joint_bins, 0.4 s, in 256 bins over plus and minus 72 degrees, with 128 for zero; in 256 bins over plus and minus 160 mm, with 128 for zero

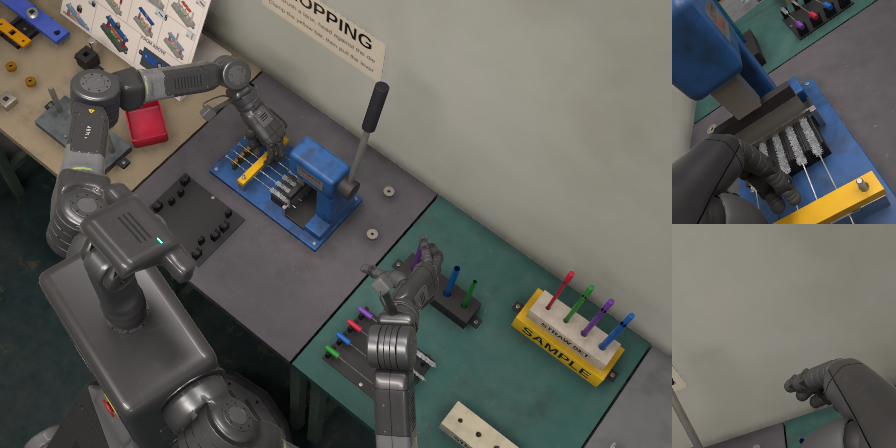R joints 45 50 -21 130 -118 68 -94, 445 -124 387, 17 82 -55, 98 -17 5, 96, tips 15 -12 123, 21 106 124, 4 106 125, -13 107 122, -28 104 102. L joints 63 60 -78 71 120 -64 -74, 469 353 66, -8 -4 -100, -32 95 -1, 20, tips 14 -28 125, 24 -62 127, 6 -64 125, -10 -43 56, -22 -41 51. Torso joints 346. Base. Camera -86 -565 1799, 30 35 -89, 81 -58 5

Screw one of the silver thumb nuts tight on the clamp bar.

128 128 128 128 128 128 128 255 128 128 128 128 128 128 128 128 128 128 128 128 128 128 128 132 140 132 140 127 131 147 109 128 133 128 128 121 128 128 121 128 128 129 132 128 129 131 128 128 128 128
